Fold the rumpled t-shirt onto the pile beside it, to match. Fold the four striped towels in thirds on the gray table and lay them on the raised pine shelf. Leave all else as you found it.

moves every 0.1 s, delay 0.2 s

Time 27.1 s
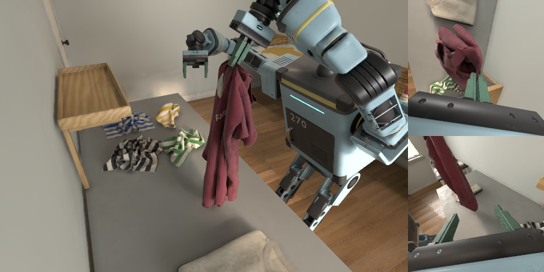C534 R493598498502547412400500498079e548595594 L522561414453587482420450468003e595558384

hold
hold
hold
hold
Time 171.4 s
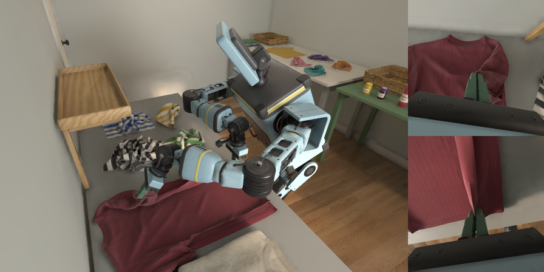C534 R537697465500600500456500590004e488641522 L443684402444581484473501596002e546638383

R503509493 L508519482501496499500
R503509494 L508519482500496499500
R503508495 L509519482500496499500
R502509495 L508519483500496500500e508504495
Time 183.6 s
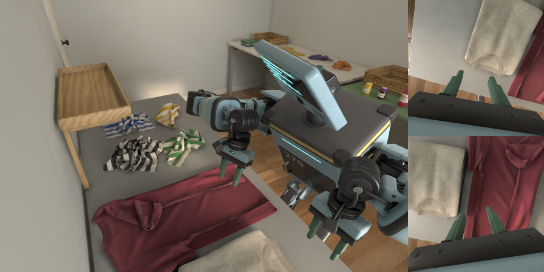C534 R521653395483597483422498562046e497619470 L576649337490599493446500584055e644619303

R489514488501487502500 L497518529501502499500
R489513487502487502500 L496518529501501499500e481498502
R490513487502487501500 L497517528501501498500
R490513487502487501500 L497517528501502498500
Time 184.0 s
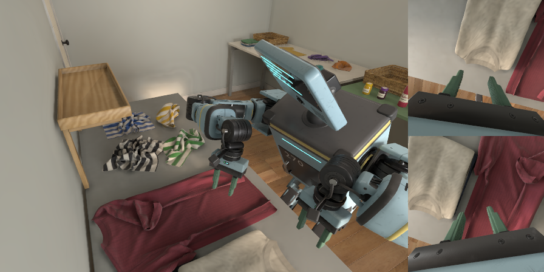C534 R516658389485597482411494545048e496623468 L575657350491599494448500585055e636619304

R489514488502487501500 L497518529
R489514488502487502503 L497518529501501499500
R490513487501487502500 L497518528501501499500
R490513487501487501500 L497518528501502499500
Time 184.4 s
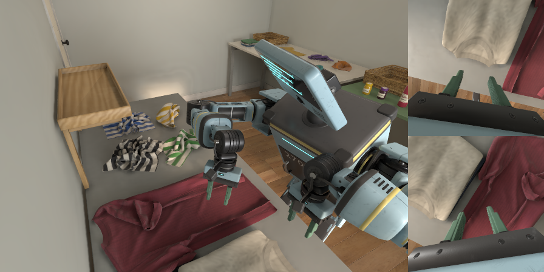C534 R512664384487597482404492526051e497627465 L573665362493600495449501586055e625619306

R489513488502487501500 L497517528502502499500
R489513488502487502500 L497517529e472501512
R490514487502487502500 L497518529501501499500
R490514488502487501500 L497517528501502499500
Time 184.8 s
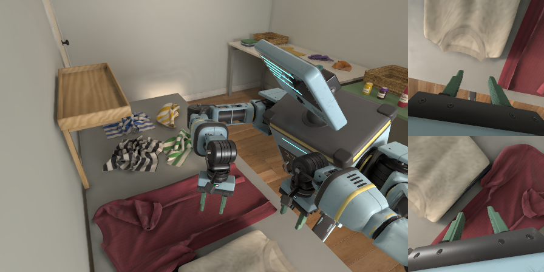C534 R507670378488598482401489507051e497630461 L572673374495600497451500587055e613621310

R489513488502487501500 L497518528501502498500
R489513487501487501503 L497518528
R489513487501487501500 L497517529501501499500
R490513488502487502500 L497517529501502499500
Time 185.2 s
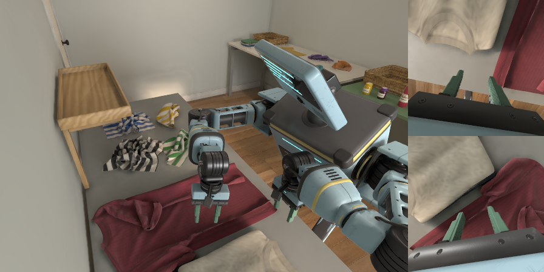C534 R503676373490598483402488487052e499633457 L570680386497600498453501588055e600623316

R489513488502487502500 L497518528501502499500
R490514487502487501500 L497518528501501499500
R489514488502487501500 L497517529501501499500e476507522
R490512489501488501500 L497516527501501499500
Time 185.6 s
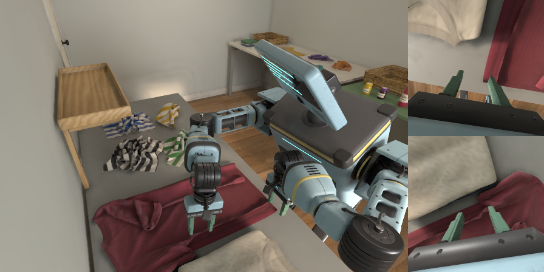C534 R498681367492598484406487468054e501636452 L569688399499600499455500589055e588628325

R494507493500493501500 L498510517
R498503497500497501500
hold
hold
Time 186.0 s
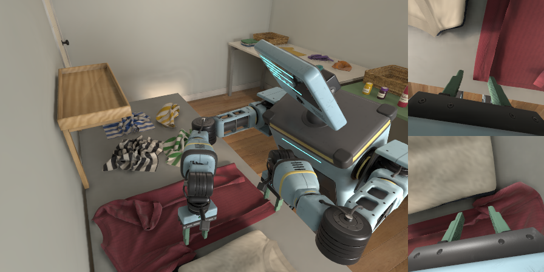C534 R495685364492598484411486457054e503637449 L568692406500600500456500590055e582630331

L500500500
hold
hold
L500500499
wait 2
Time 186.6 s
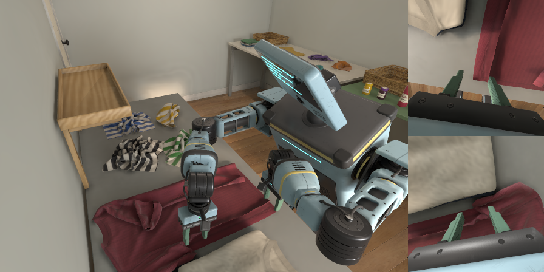C534 R495685364492598484411486457054e503637449 L568692406500600500456500590055e582630331

hold
R498511498501500499500e502502496 L503507501500500500496
R496523497502501498496e504507492 L507514503500501500493
R496527496503501497500 L508517504
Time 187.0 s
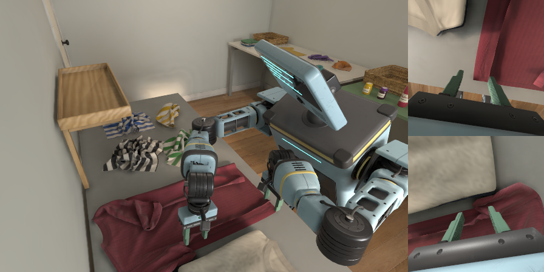C534 R495686364492599485411486457054e503637448 L568693406500600500456500590051e582630331

R496525497503500497500 L507515503500500499496
R496522498502500497500 L506514503
R497520498502500497496 L505513503501500500496
R498517498503500498500 L504512502
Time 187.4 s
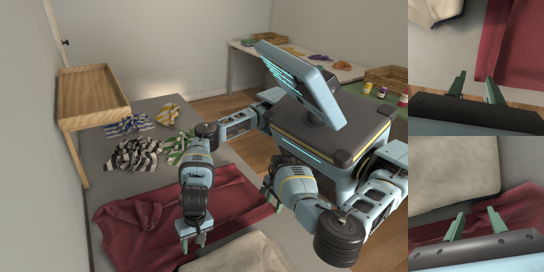C534 R493698362497599489410492457050e506643444 L571700407500600500456500590044e581635332

R500515499503500498500 L502511500
R500512500 L501510500
R500511500 L500509500
R500510500 L500509500
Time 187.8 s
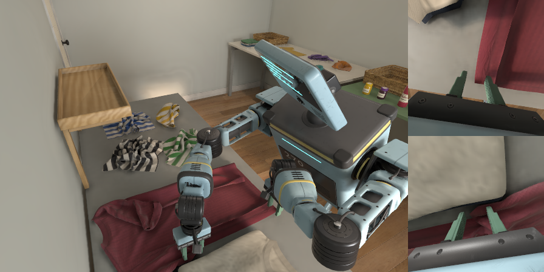C534 R493704362500600493410497457046e508646441 L572705408500600501457500590040e581638332

R500509500 L500508500
R500506500 L500506500
R500504500500500500491 L500504500500500500492
R500503500 L500502501
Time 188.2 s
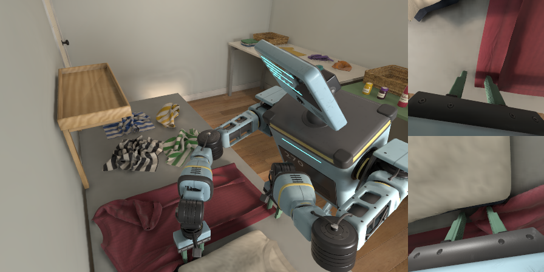C534 R492708362500600492410496457046e509648441 L572709408500600501457500590040e580641333

R499502500500500500483 L499501501500500500492
R499502500 L499500502
R498502500500500499490 L499500502500500500492
R498502500 L499500502
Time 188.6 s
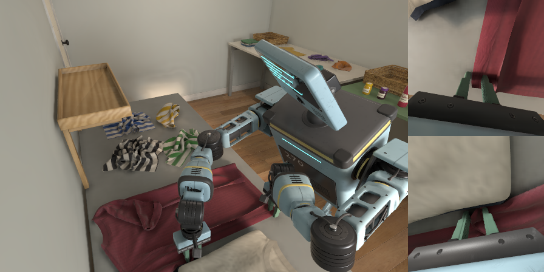C534 R492708362499600492410496457028e509648441 L572709408500600501457500590024e580641333

R498503499501500499491 L498500503500500500492
R498502499 L498500503
R499503499500500500495 L499500503500500500495
R499503499 L499500502
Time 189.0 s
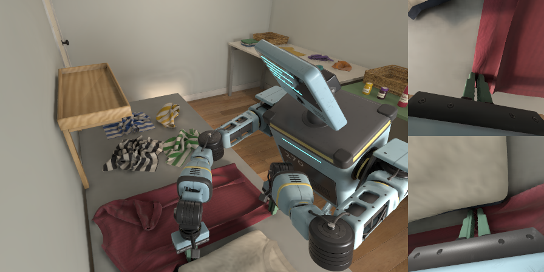C534 R491708361500600493410497457009e510648440 L571709410500600501457500590007e579641334

R499503500
hold
hold
R500503500501500499490
hold
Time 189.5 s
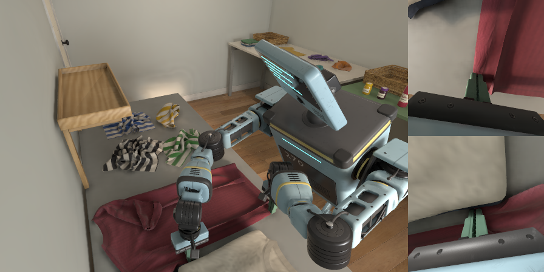C534 R491708361499600492410496457003e510648440 L571709410500600500456500590002e579641335

R500503500500500500500
hold
hold
hold
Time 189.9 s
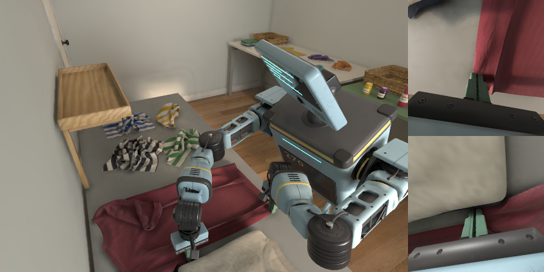C534 R491708361500600492410496456003e510648440 L571709410500600501456500590002e579641335

R498494499 L499498501
R496485498 L498495503
R495480497 L498493504
R495479497 L498493504
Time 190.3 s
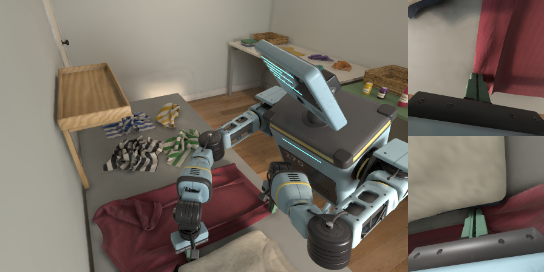C534 R490706361500600492410496456003e510647439 L571708410500600501456500590002e579641335

R495479497 L499493503
R495479497 L499493503
R495479497 L499493503
R496481497 L498494503
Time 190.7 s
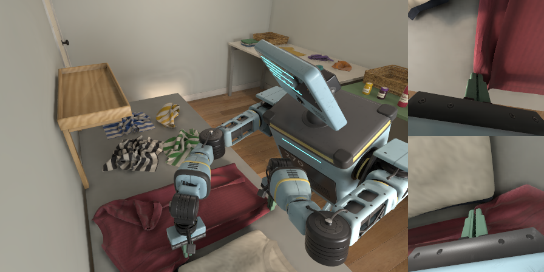C534 R488697360500600492410496456003e511642437 L570705412500600501456500590002e578639336

R497488498 L499496502
R499496500
hold
hold
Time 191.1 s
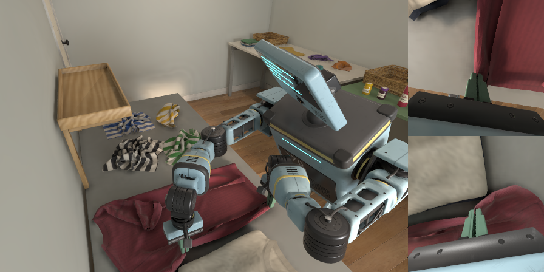C534 R487691359500600492410497456003e512639435 L570703413500600501456500590002e577638337

R500500500500501499500 L500500500
hold
hold
R498490506e494491507 L499497503e497494504
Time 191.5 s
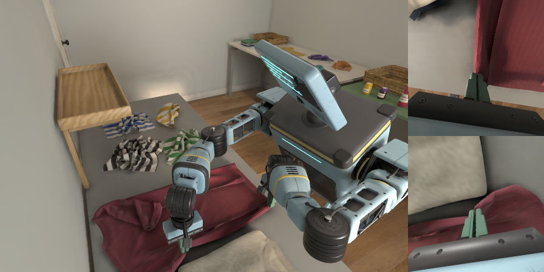C534 R486690359501600492410497457003e512639435 L570703413500600501456500590002e577638337

R495480513 L498494505
R492477517 L497494507
R493480517 L497495507
R493484517501500500500 L496495506
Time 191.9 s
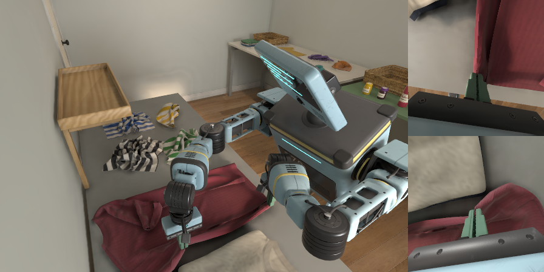C534 R485685362500600492410497457003e508635440 L569701414500600501456500590002e576636339

R493487518 L497496506
R493491519 L497498507
R493494520 L497499508
R492499521500501501500 L496499508
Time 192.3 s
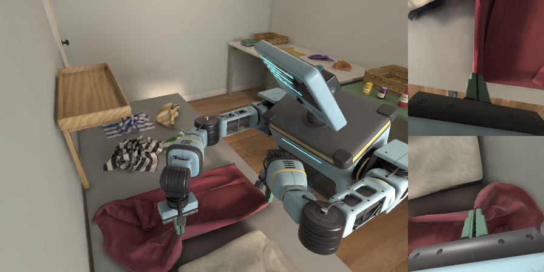C534 R482678370500600493410497457003e503633448 L568700417500600501456500590002e574635341

R492503522500502503500 L496500508
R492506524501503504500e489500525 L496501508
R492508525501503504500e490500526 L496502508
R492509524500503504500 L497502509
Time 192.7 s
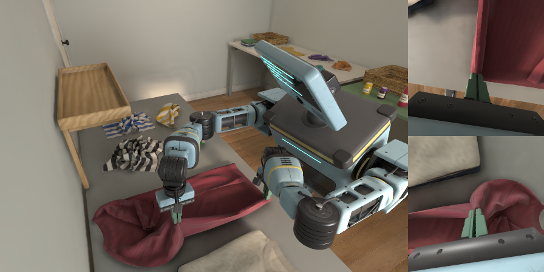C534 R479678379497600492409494459003e498633458 L566700420500600500456500590002e572636345

R492511524500503503500 L497502508
R492511524501503503500 L497502507
R492511522501503504500 L497502507
R494512520 L497503506
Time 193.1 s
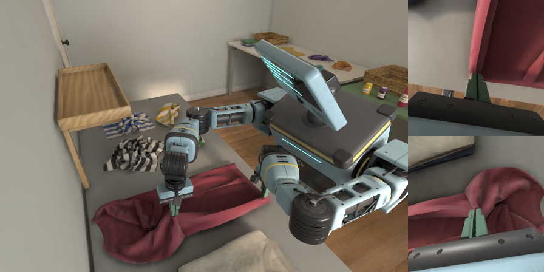C534 R475683390491599493408489463003e495635469 L564700424500600500456500590002e570636348

R495513519 L497504506
R495514517 L498504505
R495515516 L498504505
R496516516500501500500 L498504504
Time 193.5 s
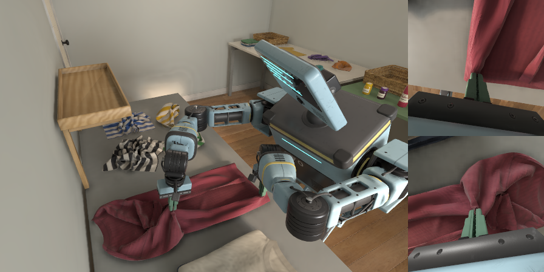C534 R472688398488599494407487465003e493638477 L563702427500600501456500590002e569637351

R497516515e499504516 L498505504
R497517514 L498505504
R497517512 L499505503
R498512508
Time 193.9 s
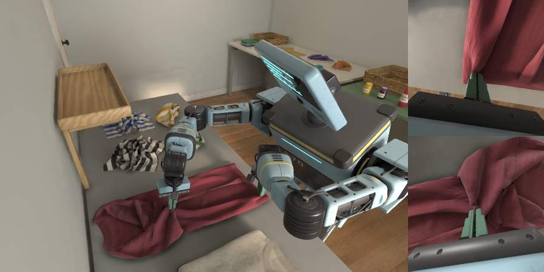C534 R471695405488599494407487466003e492641484 L562704428500600501456500590002e568639353

L500501500
hold
hold
hold
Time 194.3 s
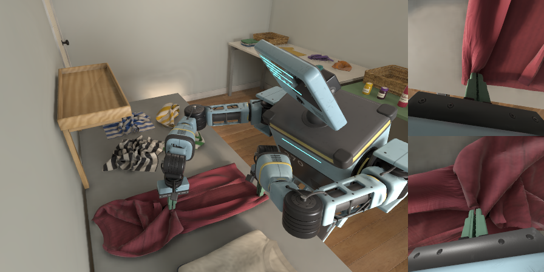C534 R470699408488599494407487466003e492642485 L562705429500600501456500590002e568639353

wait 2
R500501500
R500507500500499500500
R500513500499499501521 L500501500500500500518
R500510500
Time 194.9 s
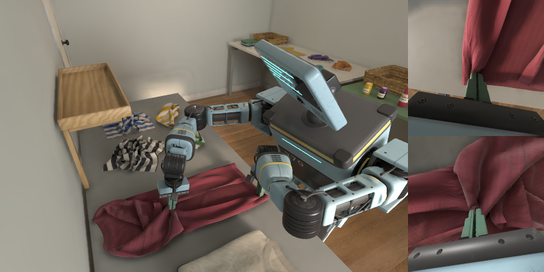C534 R470700407488599494407487465003e493643485 L562705429500600501456500590002e568639353

L500500500
R500500500
R500500501 L499500501
R499499503 L495500506
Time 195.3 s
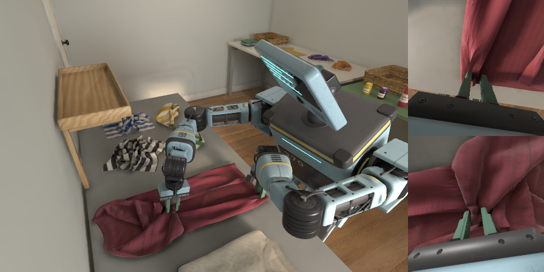C534 R470702407487599493407486465024e493644486 L562705429500600501456500590020e568639353

R497497505 L492499510
R496494508 L490499512
R496491509500500500503 L489498511500501500503
R497485508 L491493505
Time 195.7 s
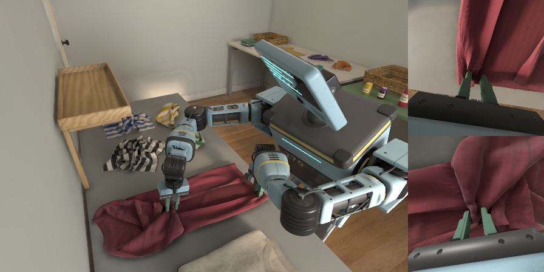C534 R469701410487599493407486465024e492644488 L559705432500600500456500590020e567640357

R499479507 L495486497500500500504
R502471507 L498477491
R503466507501500500503e500482508 L499471489500500500503
R504465508 L499469487e505480489
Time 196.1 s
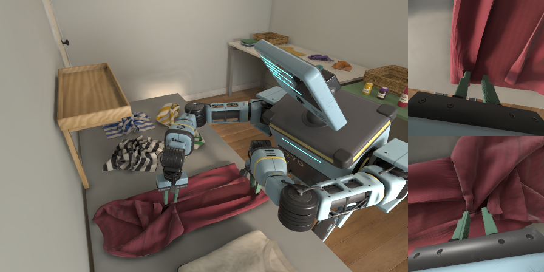C534 R468692413487599493408486465027e492640491 L556699432500600500457500590027e567637356

R503468509500501499500 L499470486
R502472509498506499500 L497473486499501501500
R502477509496512499503 L495477486499502503503
R502479510496515499500 L494478485498502504500
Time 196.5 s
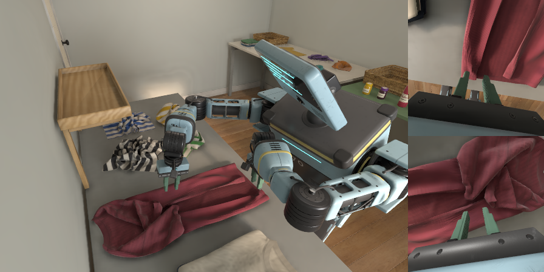C534 R470678416487599493406486468030e492633495 L556686426500600500457500590030e570629351

R502479510496515499500 L493479485498502503500
R501479510496515499500 L491479483499502503500
R501480511496514499503 L490479482499502503503
R500481511495514499500 L489479481498502503500
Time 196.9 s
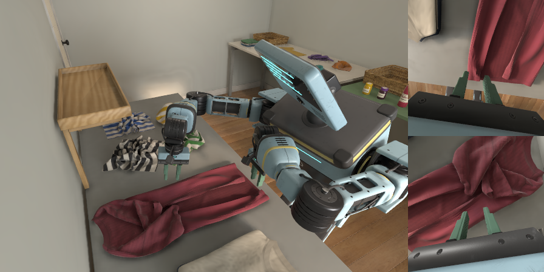C534 R471669421487599489401486491033e493631500 L553677420494600498460499592033e573624346

R500481512495515499500e503492514 L488480481498503503500
R500482513496515499500e503490514 L487481481499503503500
R500482513496515499503 L485481479499502504503
R500484513496514499500 L484481478499502504500
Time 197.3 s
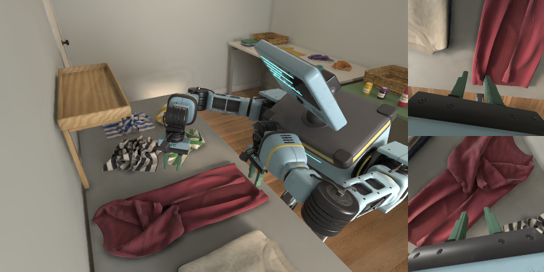C534 R471661426485598485402487513036e494627506 L548668411490599496464500593036e577619340

R500485514495514499500 L484482477498502503500
R499485515495515499500 L483482476498502503500e511490489
R499486515496515499503 L481482476499502504503e512489489
R499487515496514499500 L481483475499502504500e511494489
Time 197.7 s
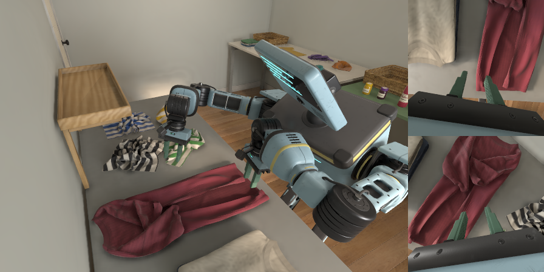C534 R471654432483597482407491535039e496626513 L541660401485599495467500594039e582616335

R499489516495514499500 L480484473498502503500e509498490
R499490517495515499500 L479484473498502503500e508497492
R498492517496515499503 L478485472498503503503e508495493
R498494517496514499500 L477487471499503504500
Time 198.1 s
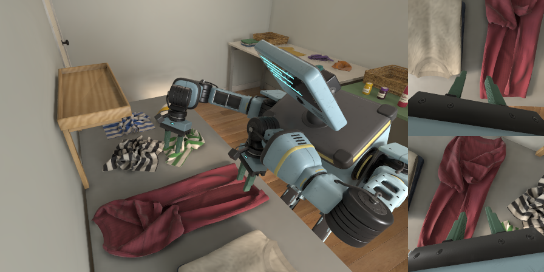C534 R470649439481596479417495555042e499625519 L533652390480598493470500595042e586614331

R498495517496513499500 L478488472499502504500
R499497511497509499500 L486492483
hold
L499500500
